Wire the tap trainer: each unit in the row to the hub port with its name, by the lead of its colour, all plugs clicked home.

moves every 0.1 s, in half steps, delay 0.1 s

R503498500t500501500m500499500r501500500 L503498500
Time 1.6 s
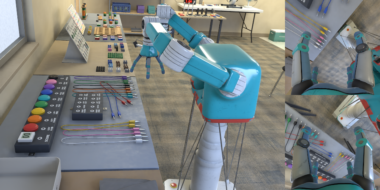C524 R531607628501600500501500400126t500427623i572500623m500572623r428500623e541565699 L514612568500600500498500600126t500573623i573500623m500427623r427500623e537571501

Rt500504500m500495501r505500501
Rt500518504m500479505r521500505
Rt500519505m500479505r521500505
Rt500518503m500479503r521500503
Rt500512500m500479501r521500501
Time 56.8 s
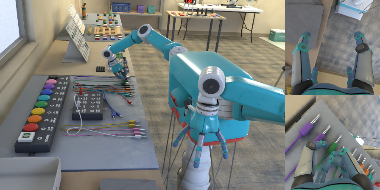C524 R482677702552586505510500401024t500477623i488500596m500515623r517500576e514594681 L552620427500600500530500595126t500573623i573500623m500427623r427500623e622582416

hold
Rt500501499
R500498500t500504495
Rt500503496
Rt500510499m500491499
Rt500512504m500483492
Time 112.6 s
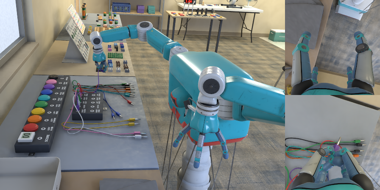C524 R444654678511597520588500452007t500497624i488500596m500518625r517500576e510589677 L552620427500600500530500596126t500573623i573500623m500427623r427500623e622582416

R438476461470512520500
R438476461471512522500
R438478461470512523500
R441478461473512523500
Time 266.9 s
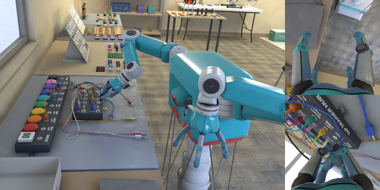C524 R460657587427568491513500401008t500494625i488500596m500515623r518500575e492598661 L552620427500600500530500595126t500573623i573500623m500427623r427500623e622581416

R472494498
R461492497
R459494495
R465496496
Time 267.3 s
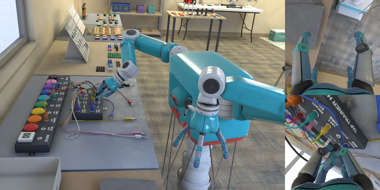C524 R454656586427568491513501401008t500494625i488500596m500515623r518500575e492598661 L552620427500600500530500596126t500573623i573500623m500427623r427500623e622581416

R477496498
R487496498
R494498500
hold
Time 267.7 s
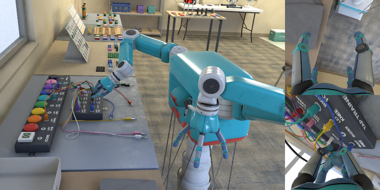C524 R449656585427568491513500401008t500494625i488500596m500515623r518500575e491598660 L552620427500600500530500596126t500573623i573500623m500427623r427500623e622581416

hold
hold
R509500508494500505500
R514502514489500509500
R509506508491500508500
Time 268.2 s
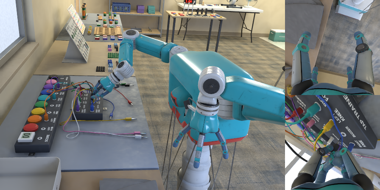C524 R449656586427567490513499401008t500494625i488500596m500515623r518500575e492598661 L552620427500600500530500596126t500573623i573500623m500427623r427500623e622581416

R499508498
R494508492
R496508495
R500510500
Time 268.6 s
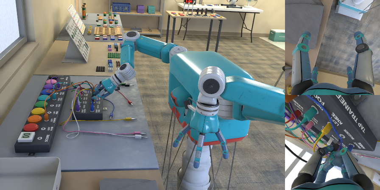C524 R450658586425564487513495401008t500494625i488500596m500515623r518500575e493601662 L552620427500600500530500596126t500573623i573500623m500427623r427500623e622581416

R501510502
R500508500
R500504500
R503502500
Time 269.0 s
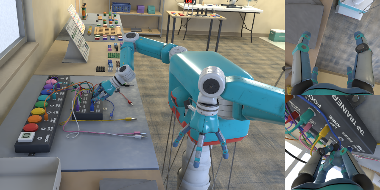C524 R449661586424564487513496401008t500494625i488500596m500515623r518500575e492602662 L552620427500600500530500595126t500573623i573500623m500427623r427500623e622581416

hold
hold
hold
R501504502
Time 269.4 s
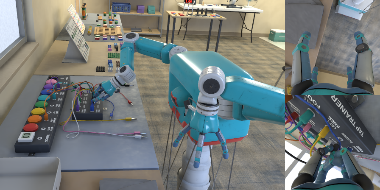C524 R450661586424564487513495401008t500494625i488500596m500515623r518500575e492603662 L552620427500600500530500596126t500573623i573500623m500427623r427500623e622581416

R504510502
R500514500
R497516497e494504492
R499514498
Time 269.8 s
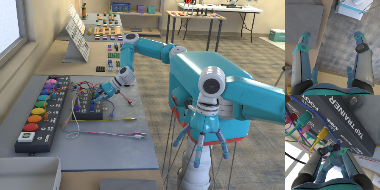C524 R450663586424564487513495401008t500494625i488500596m500515623r518500575e492604662 L552620427500600500530500595126t500573623i573500623m500427623r427500623e622581416

R503514500
R503514503
R501516502
hold
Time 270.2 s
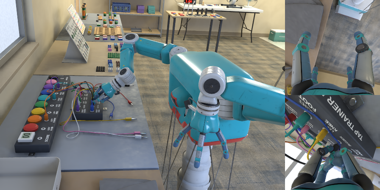C524 R450663586424563487513495401008t500494625i488500596m500515623r518500575e492604661 L552620427500600500530500596126t500573623i573500623m500427623r427500623e622582416

hold
R501504502
R503500500
hold
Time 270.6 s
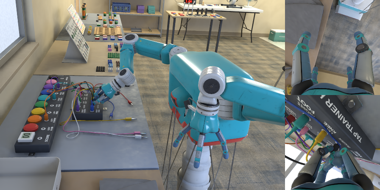C524 R450665586424564487513495401008t500494625i488500596m500516623r518500575e491604661 L552620427500600500530500596126t500573623i573500623m500427623r427500623e622582416

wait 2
Rt500482506m500499500
Rt500482503
R501500502t500484501
Rt500483500m500499500
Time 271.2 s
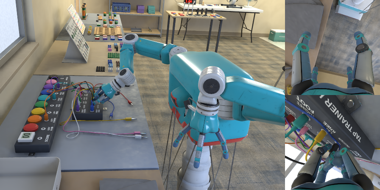C524 R450665586425564487513495401018t500484629i488500596m500515623r518500575e491604661 L552620427500600500530500595126t500573623i573500623m500427623r427500623e622582416

Rt500484499m500498500
Rt500484499m500497500
Rt500484499m500498500
Rt500485498m500500499
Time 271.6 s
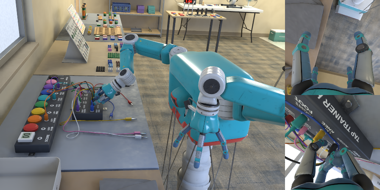C524 R450665586425565487513495401028t500473626i488500596m500514623r518500575e491604661 L552620426500600500530500595126t500573623i573500623m500427623r427500623e622582416

Rt500485498m500501500
Rt500486497m500501500
Rt500491497
hold
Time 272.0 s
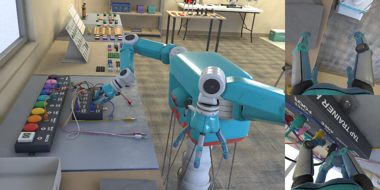C524 R451665586425565487513495401033t500468621i488500596m500514623r518500575e491605661 L552620427500600500530500596126t500573623i573500623m500427623r427500623e622582416

R494496505501498502500
R498496504507490499500t500493500
R503496503512480495500t500492500
R503496500510474494500t500493499
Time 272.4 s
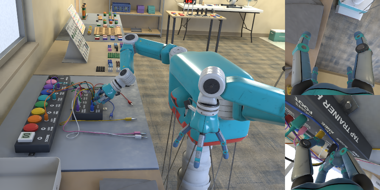C524 R451665586426565486516497401035t500466618i488500596m500515623r518500575e491604661 L552620427500600500530500596126t500573623i573500623m500427623r427500623e622582416

R500496500505474493500t500493499
R497496503503478495500t500494499
R497496503503480497500t500494499
R496496501502486499500t500493499
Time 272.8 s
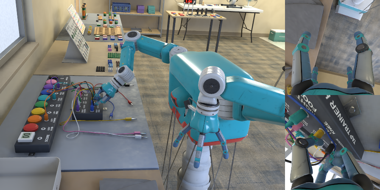C524 R452666585432570477532500405038t500463616i488500596m500515623r518500575e494601665 L552620427500600500530500596126t500573623i573500623m500427623r427500623e622582416

Rt500493498
Rt500493498
Rt500494498
R495494504t500495499
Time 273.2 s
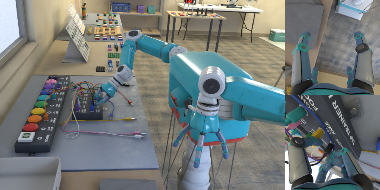C524 R452666585435571473538500407040t500461612i488500596m500515623r518500575e496600666 L552620427500600500530500596126t500573623i573500623m500427623r427500623e622582416

R504492505t500497499
R515490505t500498499
R521490503t500500498
R521492500
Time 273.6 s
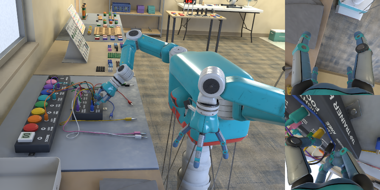C524 R453665586434571473538500407042t500459610i488500596m500515623r518500575e496599667 L552620427500600500530500596126t500573623i573500623m500427623r427500623e622582416

R514496501
R507498502
R503498500
hold
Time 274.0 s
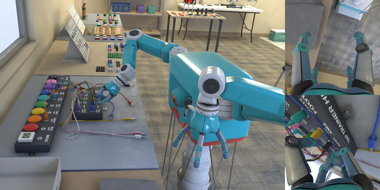C524 R456664586434570473538500407041t500460608i488500596m500515623r518500575e497599667 L552620427500600500530500596126t500573623i573500623m500427623r427500623e622582416

hold
Rt500499511
Rt500505512
Rt500505511
Rt500510507
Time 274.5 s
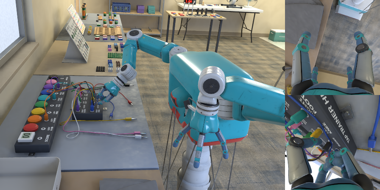C524 R456664586434570473538500407041t500460617i488500596m500515623r518500575e497599667 L552620427500600500530500596126t500573623i573500623m500427623r427500623e622582416

Rt500512503
hold
hold
hold
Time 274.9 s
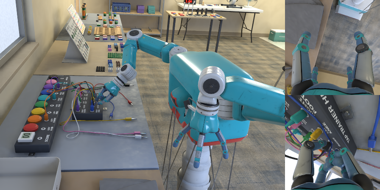C524 R456664586434570473538500407028t500473623i488500596m500515623r518500575e497599667 L552620427500600500530500596126t500573623i573500623m500427623r427500623e622582416

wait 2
Rt500501500
hold
R499498498
R489500493
R478502490
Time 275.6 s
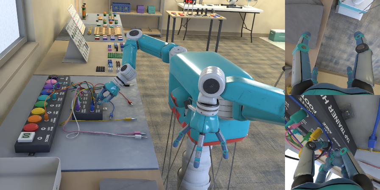C524 R456665586434571473538500407025t500476623i488500596m500515623r518500575e497599667 L552620427500600500530500596126t500573623i573500623m500427623r427500623e622582416

R475506489
R479510494
R490516498
R497516500
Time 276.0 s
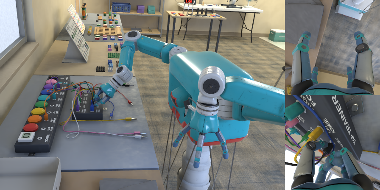C524 R451667584434570473538500407025t500476623i488500596m500515623r518500575e494601665 L552620427500600500530500595126t500573623i573500623m500427623r427500623e622582416

R500510500
hold
R508500501500502500500e497496497
R515498503500504500500
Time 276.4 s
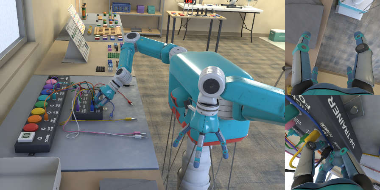C524 R451669584434570473538500407025t500476623i488500596m500515623r518500575e494603664 L552620427500600500530500596126t500573623i573500623m500427623r427500623e622582416

R523498502500508500500m500501500
R524498503500510500500m500502500
R525498502500510500500
R525498502500508500500m500502500
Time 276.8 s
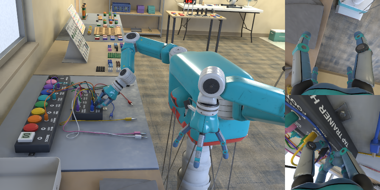C524 R455669584433570477532500405026t500476623i488500596m500515623r518500575e493603664 L552620427500600500530500596126t500573623i573500623m500427623r427500623e622582416

R520496502500508500500m500500499
R513492502500510500500m500499500
R506480500500512500500
R499468498500514500500
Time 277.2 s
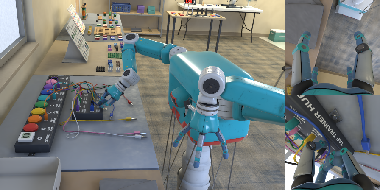C524 R459668585431571482526500403026t500476623i488500596m500516623r518500575e492604662 L552620427500600500530500596126t500573623i573500623m500427623r427500623e622582416

R489462499499514498500
R482466500500512500500
R486478499500508500500
hold
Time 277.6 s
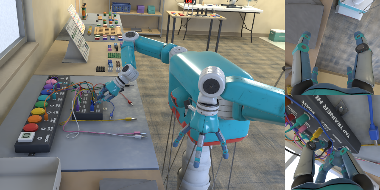C524 R456661585430571488517500401025t500476623i488500596m500515623r518500575e491601660 L552620427500600500530500595126t500573623i573500623m500427623r427500623e622582416

hold
hold
R493496504500492500500
R484494506500484500500
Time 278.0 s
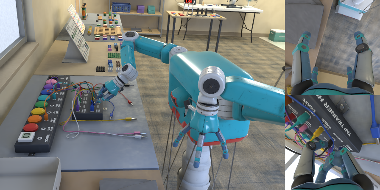C524 R456661584430571488517500401025t500476623i488500596m500515623r518500575e491600660 L552620427500600500530500595126t500573623i573500623m500427623r427500623e622582416

R480494507500482500500
R481494506501482502500
R481496503
R480496501500496500500
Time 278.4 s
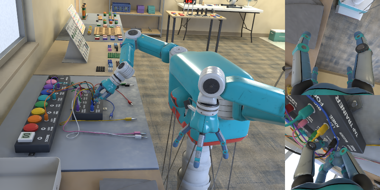C524 R452660585432571480529500404025t500476623i488500596m500515623r518500575e494598664 L552620427500600500530500596126t500573623i573500623m500427623r427500623e622582416

R487498498
hold
hold
hold
Rt500516500m500489498
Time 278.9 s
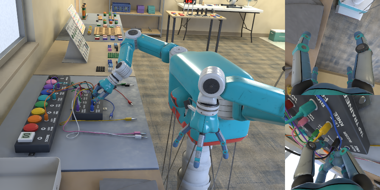C524 R449660585432571479530500405025t500476623i488500596m500515623r518500575e494598664 L552620427500600500530500596126t500573623i573500623m500427623r427500623e622582416

hold
Rt500517498m500490498
hold
Rt500511495m500495498
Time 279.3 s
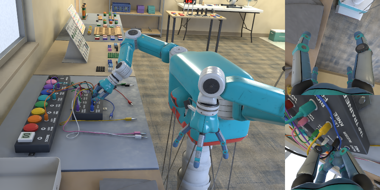C524 R449660585432571479530500405003t500491624i488500596m500507622r518500575e494598664 L552620427500600500530500596126t500573623i573500623m500427623r427500623e622582416

Rt500517489m500491496
Rt500519487m500488494
Rt500520487m500485492
Rm500484491
Rt500517489m500483489
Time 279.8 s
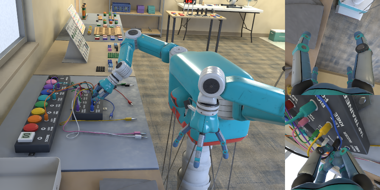C524 R449660585432571479530500404001t500494623i488500596m500508623r518500575e494598664 L552620427500600500530500596126t500573623i573500623m500427623r427500623e622582416

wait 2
R502512499
R502528499
R502542499t500504496m500494497e491520492
R500546497t500501497m500490495
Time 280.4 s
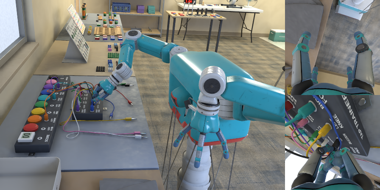C524 R449662585431569479530500404000t500494623i488500596m500508623r518500575e494599664 L552620427500600500530500596126t500573623i573500623m500427623r427500623e622582416

R502546499m500486494
R501542502t500507495
R501530504t500514491m500489496
R501516504t500520487m500489496
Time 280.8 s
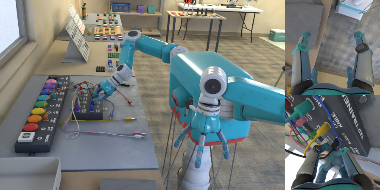C524 R449662584430568478530500405001t500490621i488500596m500505621r518500575e494600664 L553620427500600500530500595126t500573623i573500623m500427623r427500623e622582416

R501514504
R501514504
Rt500515492m500497498
Rt500521486m500495497
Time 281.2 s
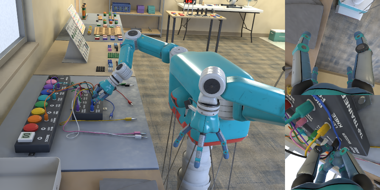C524 R449662585431569478530500405001t500492622i488500596m500506622r518500575e494599664 L552620427500600500530500596126t500573623i573500623m500427623r427500623e622582416

Rt500511492m500508500
Rt500485502m500509500
Rt500485502m500509500
Rt500485502m500511502
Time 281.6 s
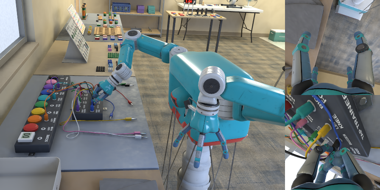C524 R449662585432570479530500405007t500491620i488500596m500511621r518500575e494599664 L552620427500600500530500596126t500573623i573500623m500427623r427500623e622582416

Rt500485501m500505502
Rt500486501m500500502
Rt500491499
Rt500493498
